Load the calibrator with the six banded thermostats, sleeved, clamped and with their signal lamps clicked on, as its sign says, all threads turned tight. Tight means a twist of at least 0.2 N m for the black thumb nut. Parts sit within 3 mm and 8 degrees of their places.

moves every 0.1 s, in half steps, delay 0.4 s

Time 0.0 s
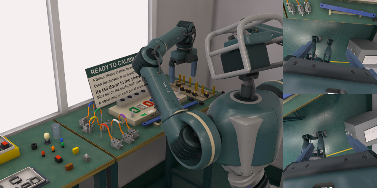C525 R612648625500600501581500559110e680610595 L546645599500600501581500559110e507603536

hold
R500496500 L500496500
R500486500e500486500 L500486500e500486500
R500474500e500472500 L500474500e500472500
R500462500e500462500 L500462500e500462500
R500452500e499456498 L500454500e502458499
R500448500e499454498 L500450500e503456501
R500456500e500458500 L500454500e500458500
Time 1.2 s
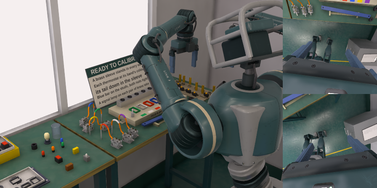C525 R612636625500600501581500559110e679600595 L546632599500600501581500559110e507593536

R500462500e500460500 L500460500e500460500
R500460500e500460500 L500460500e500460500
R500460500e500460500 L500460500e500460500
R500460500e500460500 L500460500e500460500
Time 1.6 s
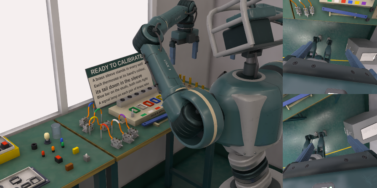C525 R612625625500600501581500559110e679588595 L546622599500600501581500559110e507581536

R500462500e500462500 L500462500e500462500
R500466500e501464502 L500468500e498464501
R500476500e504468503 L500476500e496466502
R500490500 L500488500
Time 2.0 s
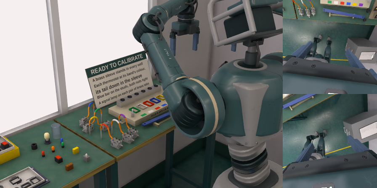C525 R612616625500600500581500559110e679579595 L546613599500600501581500559110e507572536

hold
hold
hold
hold
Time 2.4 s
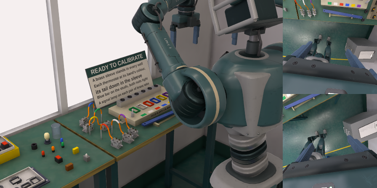C525 R612611625500600501581500559110e680573595 L546608599500600501581500559110e506566536

hold
B502498501
B508494503
B514488505
B521483507
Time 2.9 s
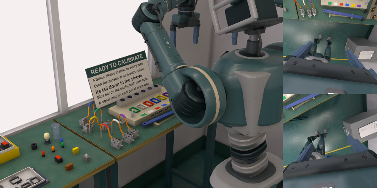C525 R612611625500600501581500559110e680573595 L546608599500600501581500559110e507566536

B526478510
B531474512
B535471513
B538469514
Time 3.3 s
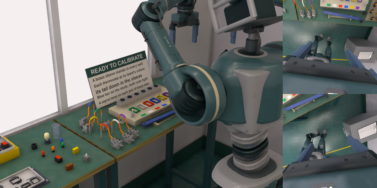C525 R611611632500600501580500560110e679573603 L545608605500600501580500560110e507566542

B541467515
B543465516
B543464516
B543465516
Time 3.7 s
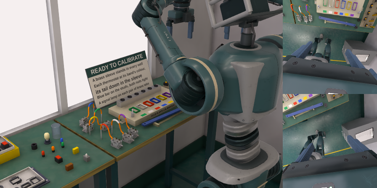C525 R607611652500600501578500563110e676573626 L542608623500600501577500563110e506566558

B541466515
B538469514
B535471513
B531475512
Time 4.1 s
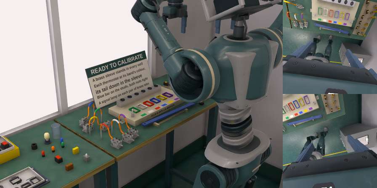C525 R601611678500600500574500567110e671573655 L538608645500600501574500567110e505566578

B527478510
B521482508
B515487505
B509493503
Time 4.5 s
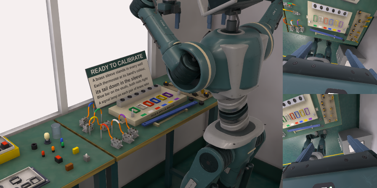C525 R595611696500600500572500569110e667573673 L533608661500600501572500570110e503566591

hold
hold
hold
hold
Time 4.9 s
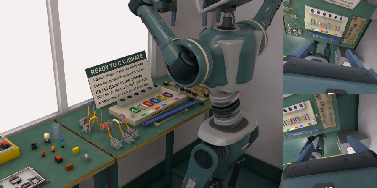C525 R592612708500600500570500571110e663573688 L530608671500600501570500571110e502566602

hold
hold
hold
hold
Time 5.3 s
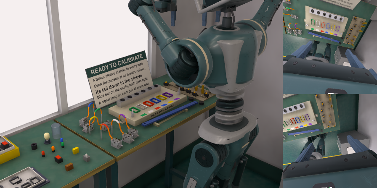C525 R592611707500600501570500571110e663573689 L530608671500600501570500571110e501566603

hold
R503504505500502500500
R507508510500504500500
R513512513501506502500e512508496
R517516516501508502500e517510494
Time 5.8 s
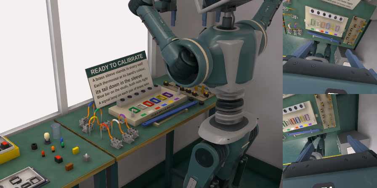C525 R591611708500600500570500571110e663573689 L530608671500600501570500571110e501566603

R522522520501510502500e518516495
R523530524501512502500e521522496
R525536528501514502500e521524496
R527542527499514503500e523530497
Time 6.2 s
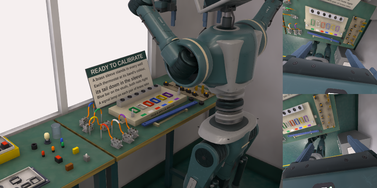C525 R594614710499600501574500568110e665575689 L530608671500600501570500571110e501566603

R529546526499514503500e523534497
R526554525498514501500e522538500
R525560523498512501500e519540502
R521564519498510501500e519542502
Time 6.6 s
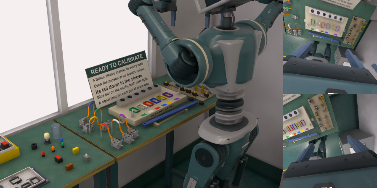C525 R600622716497600501580502560110e670581688 L530608671500600501570500571110e501566603

R514570515498508501500e515544503
R508574512496506502500e510546506
R503574505e505550509
R496574500497502499500e503546510
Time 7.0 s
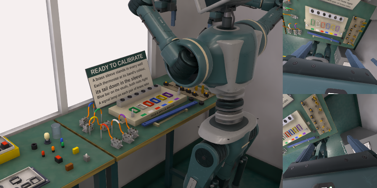C525 R605635721496600500585504552110e674590688 L530608671500600501570500571110e501566603

R489574496497500499500e497544513
R483572493497496499500e493546517
R477568489499492498500e487544518
R473566487502490499500e485534519
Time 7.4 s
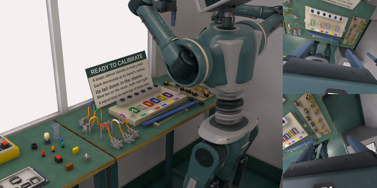C525 R606652722495600497587505549110e676601690 L530608671500600501570500571110e501566603

R474562484501490497500
R472552485502490499500
R471548483502488499500e478522518 Le499500498
R471544483502488499500e478516518
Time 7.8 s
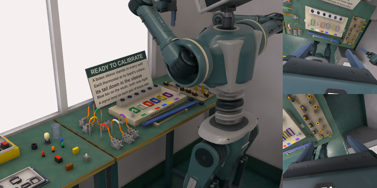C525 R601667720497600496584505554110e673610694 L530608671500600501570500571110e501566603

R470540484504486498500e474514520
R477536485503486496500e478510518
R482528487504488498500
R483520488504490498500
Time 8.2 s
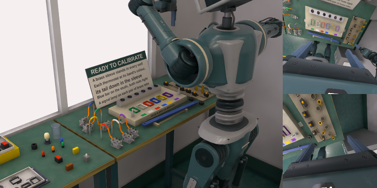C525 R597676718498600497580504559110e670615697 L530608671500600501570500571110e501566603

R487518491504492498500
R490514494502494499500e490500507
R493508495502496499500
R496504497
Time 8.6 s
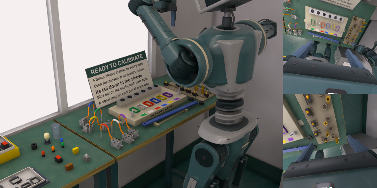C525 R591684714500600500573500568110e664618701 L530608671500600501570500571110e501566603

hold
hold
R500502500500500500460 L498502496
R500516500500500500460 L485512483
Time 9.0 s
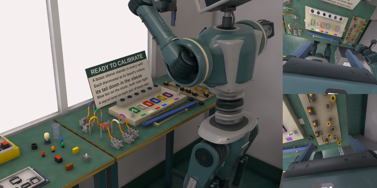C525 R589687713501600501571499570110e662618702 L530608671500600501570500571110e501566603

R500534500500500500460 L469524464500500500460
R500544500500500500460 L455534447500500500460
R500544500500500500460 L447542435500500500460
R500534500500500500460 L442544431500500500460
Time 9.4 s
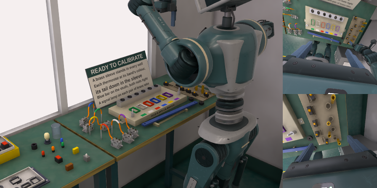C525 R589688713501600501571499570100e661619702 L529609670500600501570500571110e499566601

R500524500500500500460 L441544429500500500460e444516425
R500512500500500500467 L441546429500500500464e450518424
R500504500 L441546427e452524423
L440546430e458528425
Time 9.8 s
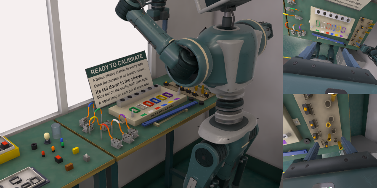C525 R589697713501600501571499570064e660621703 L518618656500600501570500571078e486569588

L440546430e463532422
L441546427498500501500e468534420
L441546427e475536419
L441548427e480540420
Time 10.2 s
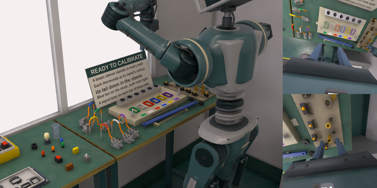C525 R589699713501600501571499570031e660622703 L505628640500600502570499571042e475574571

L441546429e486540420
L441546429
L441546427
L441546427
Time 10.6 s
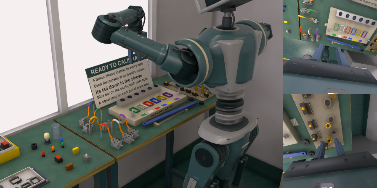C525 R589699713501600501571499570031e660622703 L492638625500600501570500571042e469582552

L439546428498500501500
L441546429
L442546431
L450540438
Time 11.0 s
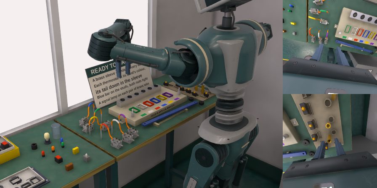C525 R589699713501600501571499570031e660622703 L479648609500600502570499571042e469593533

L457534446498498501500
L467524461
L478516473
L489508488
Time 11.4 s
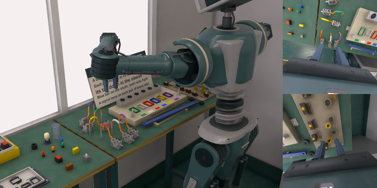C525 R589699713501600501571499570031e660622703 L466658594499600501570500571042e473603518

hold
L500500500
hold
R500502500
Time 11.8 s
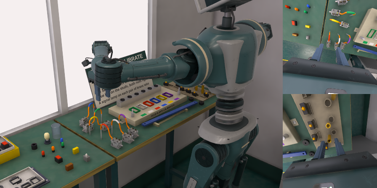C525 R589699713501600501571499570031e660622703 L461662587499600501570500572042e475606513

R501514497
R500526496499498503500
R500528496
R500522500
R500514500
hold
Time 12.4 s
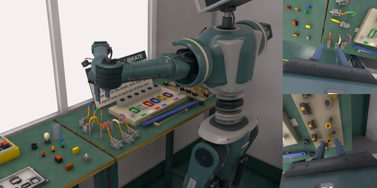C525 R589701713501600501571499571031e660622703 L461662587499600500570500572042e475606513

hold
R500498500500500500477
hold
hold
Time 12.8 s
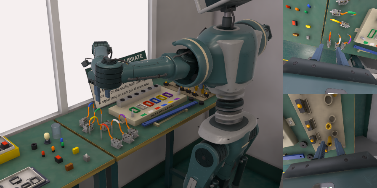C525 R589705712500600501570500571031e659623703 L461662587499600500570500572042e475606513

hold
hold
hold
hold
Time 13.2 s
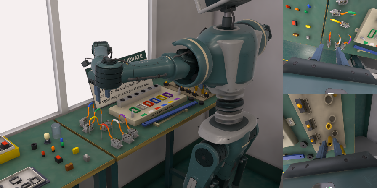C525 R589705712500600501570500571015e659623703 L461662587499600500570500572042e475606513

hold
R498474501
R495448498
R488434495
R478430488
R461434481
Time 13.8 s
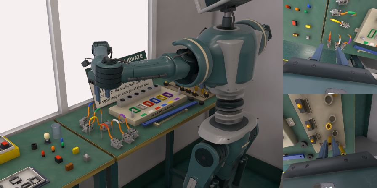C525 R589703712500600501570500571014e659623703 L461662587499600500570500572042e475606513

R442444473e452504524
R425460466e429508532
R410476460
R404490457
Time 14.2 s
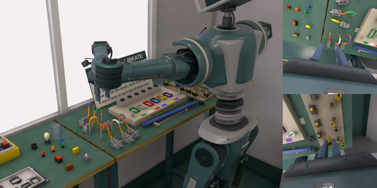C525 R584688710499600501571500571014e658621704 L461662587499600500570500572042e475606513

R407496458
R407500458
R404500457
R404500457
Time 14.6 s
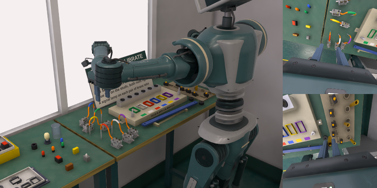C525 R565682701500600501571500571014e639624711 L461662587499600500570500572042e475606513

R404500457
R404500457
R406500456
R406500456
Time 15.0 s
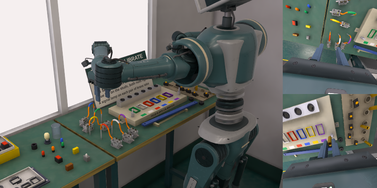C525 R544682692500600501571499571014e616629712 L461662587499600500570500572042e475606513

R406500456
R406500456
R404500457
R404500457
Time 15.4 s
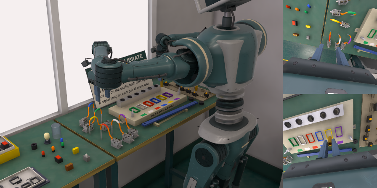C525 R523682682500600501571499571014e594630706 L461662587499600500570500572042e475606513

R407500458
R406500456
R408502459
R419510465
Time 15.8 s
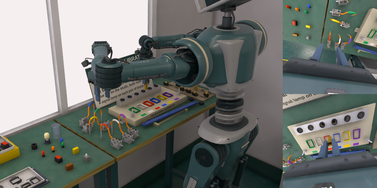C525 R502682673500600501571499571014e573629695 L461662587499600500570500572042e475606513

R436522472
R461528484
R481530494
R494520501500500500500
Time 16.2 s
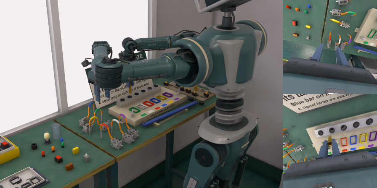C525 R483683664500600501571499571014e556626677 L461662587499600500570500572042e475606513

hold
hold
hold
hold
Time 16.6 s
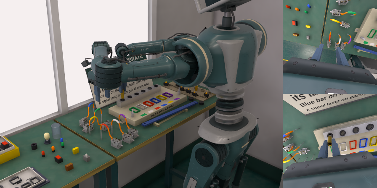C525 R477688661500600502571499571014e552627668 L461662587499600500570500572042e475606513

R501502502
R501508502
R501512502
R501510502502500499500
R500510500
R502512499
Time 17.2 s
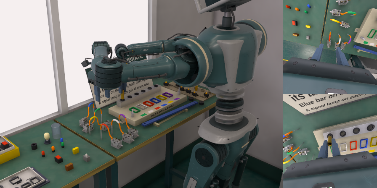C525 R477689662500600502571499571014e552628667 L461662587499600500570500572042e475606513

R502512499
R502512499
R502512499
R502510499
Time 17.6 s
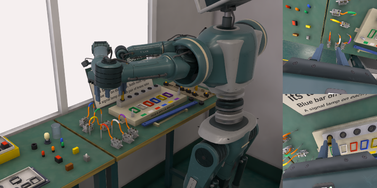C525 R477692662500600503571498571014e551629667 L461662587499600500570500572042e475606513

R502510499
R502512499
R502512499
R502510499
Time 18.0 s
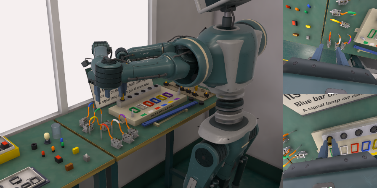C525 R477694662500600503571498571014e551630666 L461662587499600500570500572042e475606513

R502510499
R502512499
R502510499
hold
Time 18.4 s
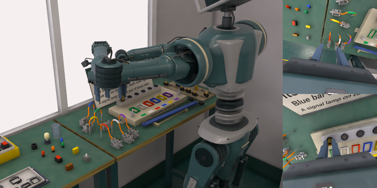C525 R477697662500600503571498571014e551631665 L461662587499600500570500572042e475606513

hold
R502500499500500500517
hold
hold
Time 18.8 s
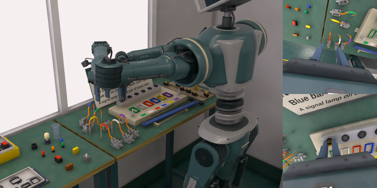C525 R477698662500600503571498571014e551631664 L461662587499600500570500572042e475606513

R500500500
hold
hold
R501474502
R508450507
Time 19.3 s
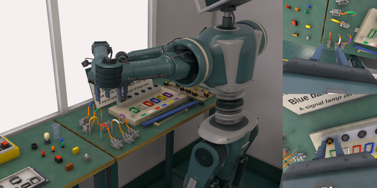C525 R477698662500600503571498571031e551632664 L461662587499600500570500572042e475606513

R534454523
R564470537
R583486548
R589496551e579514590
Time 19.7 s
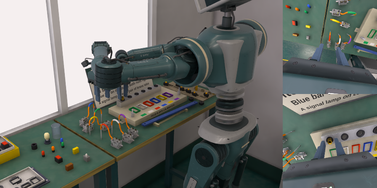C525 R478693662500600503571498571031e552629668 L461662587499600500570500572042e475606513

R592502554e584516578 Le503494501
R591502555e586512568
R591500555
R592502554
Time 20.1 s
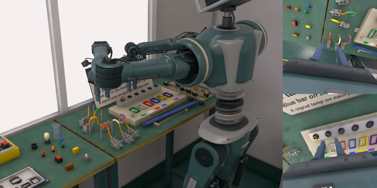C525 R494689672499600503571499571031e567630689 L461662587499600500570500572042e475606513

R592502552
R589502551
R588500554
R591500555499500498500
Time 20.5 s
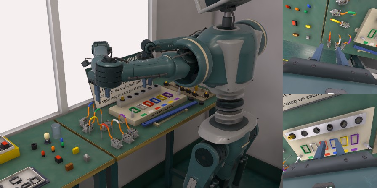C525 R514689684499600502571499571031e586632703 L461662587499600500570500572042e475605513

R590500553
R589502551
R590500553
R590500553
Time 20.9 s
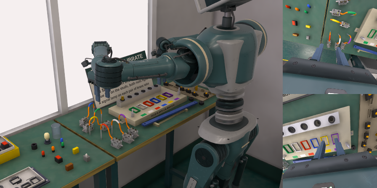C525 R534689695500600502571499571031e607631710 L461662587499600500570500572042e475605513

R590500553
R590502553
R588504554
R584508551
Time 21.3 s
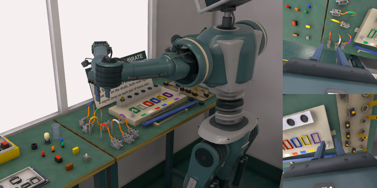C525 R554689707500600501571499571031e628628712 L461662587499600500570500572042e475605513

R571522543
R552536532
R532540520
R513534507
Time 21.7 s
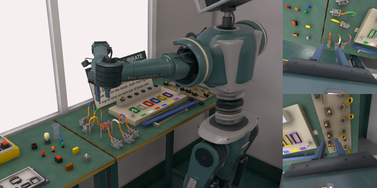C525 R574690719500600501571499571031e647624708 L461662587499600500570500572042e475605513

R503520501
hold
hold
hold
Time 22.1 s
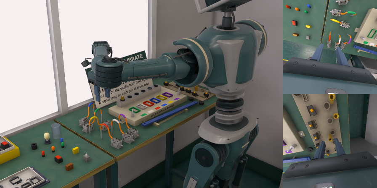C525 R582698723500600501571499571031e652624706 L461662587499600500570500572042e475605513

hold
R502514499
R504526498
R504530498
R502524499
hold
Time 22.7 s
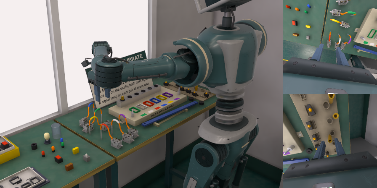C525 R582700723501600501570499571031e652624706 L461662587499600500570500572042e475605513

R499504498
R499500498500500500477
R500500500
hold
